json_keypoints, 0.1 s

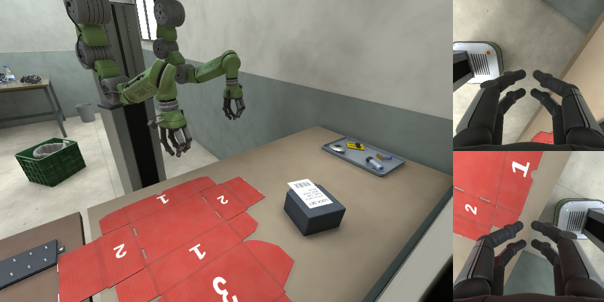R 472 -240 120, 11 0 -99, -99 0 -11, 12, tips 18 -15 146, 18 12 147, -18 12 147, -18 -12 147. L 472 170 120, 10 0 -99, 99 -1 10, 11, tips 18 14 147, 18 -12 147, -18 -12 147, -18 12 147. Base. Camera 944 -704 488, -44 75 -50, 86 51 1
{"right": {"points": [459.6, -239.7, 239.6, 488.2, -239.6, 122.0, 456.6, -239.6, 118.6], "thumb": [18.4, -15.5, 146.5], "index": [18.4, 12.3, 146.6], "middle": [-18.4, 12.0, 146.7], "ring": [-18.4, -12.1, 146.7]}, "left": {"points": [459.6, 169.4, 239.4, 487.3, 169.6, 121.7, 456.9, 169.7, 118.5], "thumb": [18.4, 14.3, 146.7], "index": [18.4, -12.2, 146.8], "middle": [-18.4, -12.2, 146.8], "ring": [-18.4, 11.9, 146.8]}, "base": [0.0, 0.0, 0.000]}

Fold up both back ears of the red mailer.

{"right": {"points": [458.8, -239.4, 240.8, 481.5, -239.3, 122.5, 461.6, -239.3, 120.4], "thumb": [18.4, -10.5, 144.9], "index": [18.4, 3.4, 142.7], "middle": [-18.4, 3.8, 143.6], "ring": [-18.4, -3.4, 143.6]}, "left": {"points": [459.4, 169.1, 239.5, 481.9, 169.3, 121.2, 462.0, 169.4, 119.2], "thumb": [18.4, 9.5, 144.6], "index": [18.4, -3.1, 143.2], "middle": [-18.4, -3.1, 143.2], "ring": [-18.4, 3.2, 143.2]}}
